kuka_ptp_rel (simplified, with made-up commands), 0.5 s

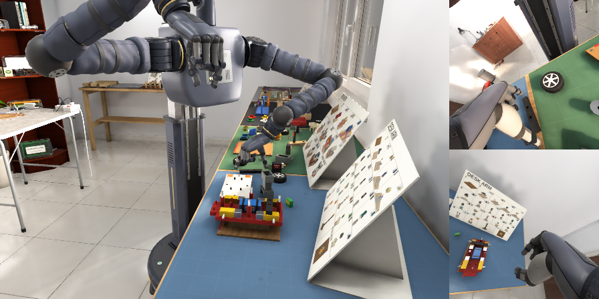R joints 88 77 -57 116 88 -84 25, 470 -330 1142, 0 0 -100, 97 26 0, 16, tips 15 25 124, 15 69 126, 6 44 74, -10 40 66, -22 39 59. L joints 68 39 -110 123 86 -45 -52, 244 51 777, 0 0 -100, 62 78 0, 67, tips 15 9 124, 15 -103 125, 6 -43 74, -10 -40 66, -21 -39 60. Torso joints 679. Base. Camera 980 -722 1216, -71 62 -33, 66 75 0

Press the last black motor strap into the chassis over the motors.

R: GRIP(16.3)
L: PTP_REL {A1 -1.39, A2 -0.61, A3 -0.53, A4 -1.84, A5 -0.35, A6 0.59, A7 -1.71}
L: GRIP(62.5)
L: SET_thumb({thumb_x 0.1, thumb_y -5.2, thumb_z 1.1})
L: SET_index({index_x 0.0, index_y 4.0, index_z 0.8})
